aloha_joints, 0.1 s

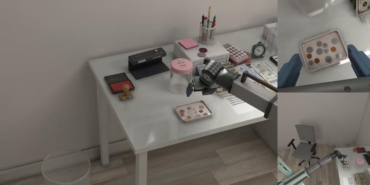R joints -73 95 145 137 -20 -71 -138, 365 811 139, 43 30 -85, 57 -82 0, 93. Camera -1183 415 1353, 72 32 -61, 41 -91 1
[-1.283, 1.667, 0.145, 0.137, -0.355, -1.242, -2.417, 0.98]

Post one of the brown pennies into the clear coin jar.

[-1.286, 1.652, 0.168, 0.160, -0.294, -1.403, -2.239, 0.56]
